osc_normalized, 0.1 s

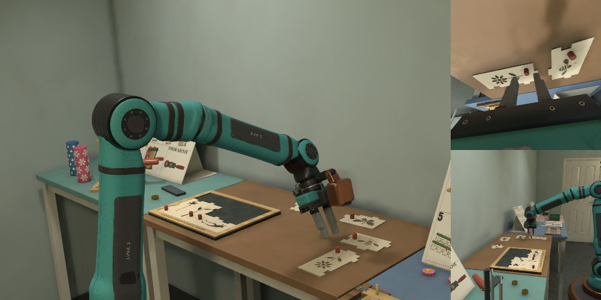R 671 -3 838, 11 -44 -89, 97 25 -1, 32. Camera -192 -1254 1466, 40 88 -24, 90 -43 -7

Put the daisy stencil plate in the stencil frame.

[0.000, 0.000, 0.000, 0.000, 0.000, 0.000, 0.42]
